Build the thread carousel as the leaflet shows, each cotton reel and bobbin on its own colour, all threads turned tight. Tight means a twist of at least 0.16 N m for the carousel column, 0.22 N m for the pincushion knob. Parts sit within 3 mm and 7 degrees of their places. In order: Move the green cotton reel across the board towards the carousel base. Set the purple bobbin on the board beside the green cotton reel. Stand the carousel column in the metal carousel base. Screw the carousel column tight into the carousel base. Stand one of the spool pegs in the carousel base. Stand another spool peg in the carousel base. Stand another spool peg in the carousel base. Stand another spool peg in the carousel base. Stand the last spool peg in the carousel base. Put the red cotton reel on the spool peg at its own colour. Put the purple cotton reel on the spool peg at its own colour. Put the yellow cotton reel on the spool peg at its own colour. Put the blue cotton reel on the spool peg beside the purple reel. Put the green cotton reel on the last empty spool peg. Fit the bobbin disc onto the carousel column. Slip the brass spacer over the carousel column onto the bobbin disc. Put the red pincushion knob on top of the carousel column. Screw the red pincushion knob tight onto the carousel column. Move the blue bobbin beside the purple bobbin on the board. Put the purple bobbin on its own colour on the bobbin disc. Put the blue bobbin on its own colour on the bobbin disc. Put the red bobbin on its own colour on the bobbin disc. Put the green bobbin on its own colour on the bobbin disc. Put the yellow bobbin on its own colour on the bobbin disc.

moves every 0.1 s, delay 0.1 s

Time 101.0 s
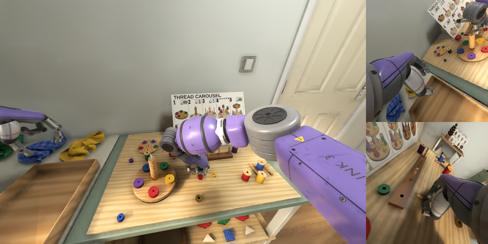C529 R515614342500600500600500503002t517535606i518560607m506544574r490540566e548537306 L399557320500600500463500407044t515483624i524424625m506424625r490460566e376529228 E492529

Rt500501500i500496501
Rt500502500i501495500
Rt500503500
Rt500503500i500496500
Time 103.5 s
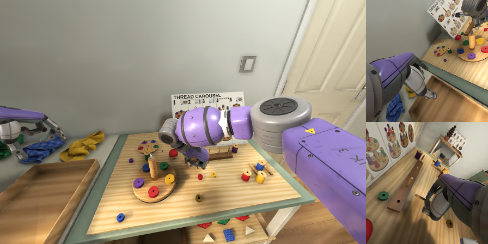C529 R515606342500600500600500503000t518537606i519553607m507545564r490542557e549532305 L399557320500600500463500407062t515503625i519400626m505453594r490460566e376529228 E492529

Lt500509498m501504484
Lm500501494
Lm500500497
R500500499500499500500
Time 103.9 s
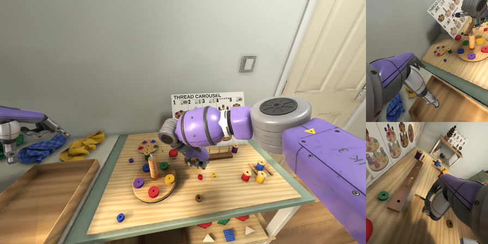C529 R515606342500600500600500503000t518537606i519553607m507545564r490542557e549532305 L399557320500600500463500407071t515512623i515395624m506457576r490460566e376529228 E492529

R498498498503496500500
R497495497506492501500 Lm500500499
R495490495512485502500
R494486493517478503500
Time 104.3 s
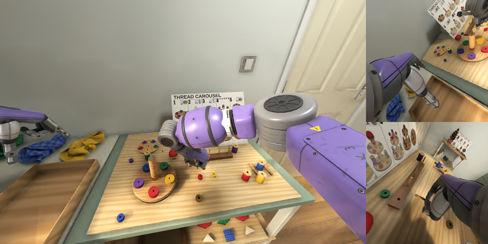C529 R514604341498600509599500516000t518537606i519553607m507545564r490542557e553529305 L399557320500600500463500407072t515512623i515395624m506456574r490460566e376529228 E492529

R492482491519475505500
R490479490519475507500
R489476489518474510500
R488476489517474511500t500502500i501496498
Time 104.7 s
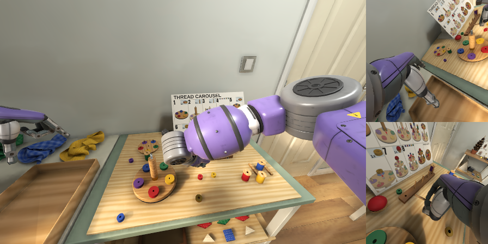C529 R510596339484594531589499546000t518538606i519553607m507545564r490542557e560522303 L399557320500600500463500407072t515512623i515395624m506456574r490460566e376529228 E492529

R489476489516474512500
R489477490514475514500e537491486
R489476491513475516500
R489476492512474517500
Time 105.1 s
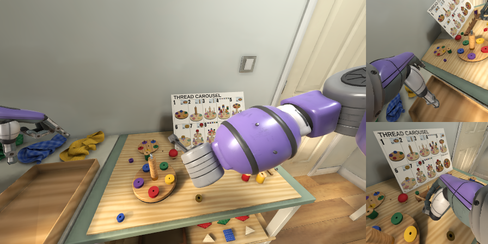C529 R503584334450577539562500579000t518537606i519553607m507545564r490542557e579517297 L399557320501600500463500407072t515512623i515395624m506456574r490460566e376529228 E492529

R489477492510475517500t500503499
R488478492508475518500e549533475
R490481494506479516500e548556474 Le500497499
R496486498505484512500e537558475
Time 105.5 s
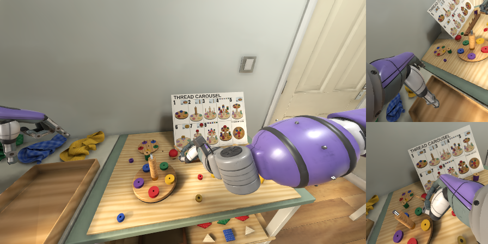C529 R497575330424560527534501594000t518537606i519553608m507545564r490542557e594523290 L399558320501600500463500407072t515512623i515395624m506456574r490460566e376529228 E492529

R497490499503487510500e524543479
R495488499503487511500e516530482
R492485498502483515500e514523483
R490481496501478519500e510520485
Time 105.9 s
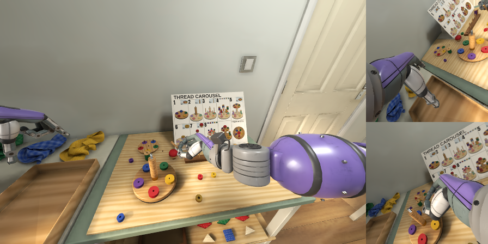C529 R494568328410544509510500599000t518537606i519553607m507545564r490542557e606543279 L399557320500600500463500407072t515512623i515395624m506456574r490460566e376528228 E492529

R488479496499475521500e506515491
R487478496498474521500e498502502
R486478496496474521500e490483514
R487478498494475521500e482472522
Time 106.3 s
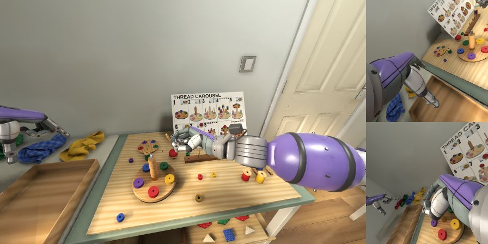C529 R488558324405516473473501596000t518538606i519553607m507545564r490542557e606544280 L399557320500600500463500407072t515512623i515395624m506456574r490460566e376528228 E492529

R489481501493476520500
R490488499491475518500
R493494499492480513500
R496496499494487508500
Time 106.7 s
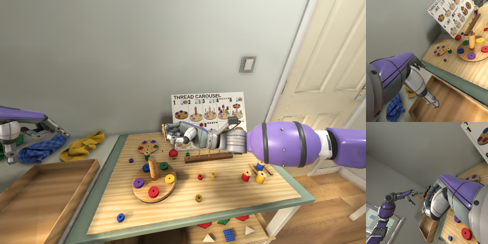C529 R485551323419488443443500582000t518538606i519553607m507545564r490542557e595537290 L399558320500600500463500407072t515512623i515395624m506456574r490460566e376528228 E492529

R498498499497493504500
hold
hold
hold
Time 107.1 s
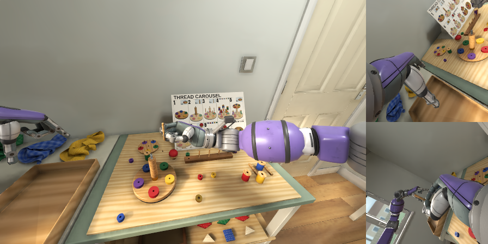C529 R484551323423484439438500578000t518538606i519553607m507545564r490542557e593538292 L399558320500600500463500407072t515512623i515395624m506456574r490460566e376528228 E492529

hold
hold
hold
hold
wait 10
